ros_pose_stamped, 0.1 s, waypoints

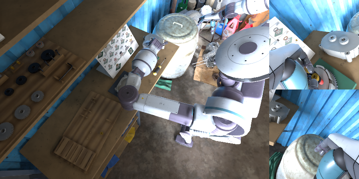R 300 -652 152, -1 0 -100, 94 -35 0, 119, tips 21 -14 152, 30 130 154, 6 130 155. L 653 -243 100, -1 -1 -100, -84 54 1, 8, tips 24 -38 134, 26 -79 136, 9 -54 92. Base. Camera 324 556 1185, 23 -37 -90, -89 -44 -5
right_pose: {position: {x: 0.2998, y: -0.6525, z: 0.1519}, orientation: {x: 0.821, y: 0.570, z: -0.003, w: 0.000}}
right_gripper: {position: 0.1190}
right_thumb: {thumb_x: 0.0213, thumb_y: -0.0136, thumb_z: 0.1519}
right_index: {index_x: 0.0299, index_y: 0.1296, index_z: 0.1536}
right_middle: {middle_x: 0.0058, middle_y: 0.1303, middle_z: 0.1545}
left_pose: {position: {x: 0.6531, y: -0.2431, z: 0.1005}, orientation: {x: 0.477, y: -0.879, z: 0.000, w: 0.008}}
left_gripper: {position: 0.0076}
left_thumb: {thumb_x: 0.0238, thumb_y: -0.0384, thumb_z: 0.1335}
left_index: {index_x: 0.0262, index_y: -0.0788, index_z: 0.1357}
left_middle: {middle_x: 0.0087, middle_y: -0.0540, middle_z: 0.0923}
base: {forward: 0.0000, left: 0.0000, turn_left: 0.000}

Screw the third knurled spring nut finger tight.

right_pose: {position: {x: 0.2991, y: -0.6530, z: 0.1513}, orientation: {x: 0.821, y: 0.570, z: -0.003, w: 0.000}}
right_thumb: {thumb_x: 0.0212, thumb_y: -0.0135, thumb_z: 0.1519}
left_pose: {position: {x: 0.6508, y: -0.2426, z: 0.1021}, orientation: {x: 0.745, y: -0.667, z: -0.003, w: -0.002}}
left_gripper: {position: 0.0079}
left_thumb: {thumb_x: 0.0238, thumb_y: -0.0384, thumb_z: 0.1336}
left_index: {index_x: 0.0257, index_y: -0.0781, index_z: 0.1355}
left_middle: {middle_x: 0.0087, middle_y: -0.0544, middle_z: 0.0917}
base: {forward: -0.0001, left: -0.0007, turn_left: 0.001}
